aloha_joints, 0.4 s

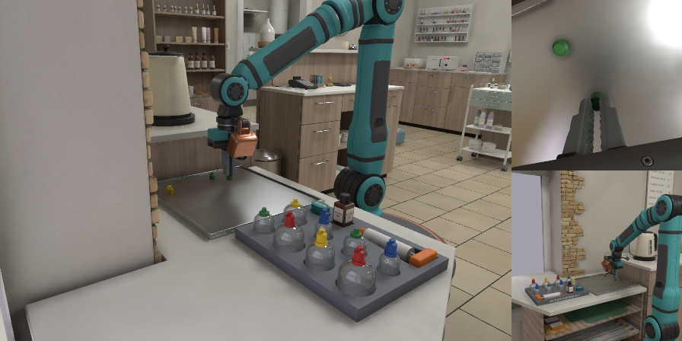R joints -4 -5 126 0 59 -93, 553 32 768, 0 0 -100, -99 -12 0, 9. Camera 903 1016 1096, -38 -87 -30, -92 40 2
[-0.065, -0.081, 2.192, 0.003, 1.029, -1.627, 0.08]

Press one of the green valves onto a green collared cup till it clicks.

[-0.236, -0.119, 2.124, 0.003, 1.135, -1.456, 0.00]
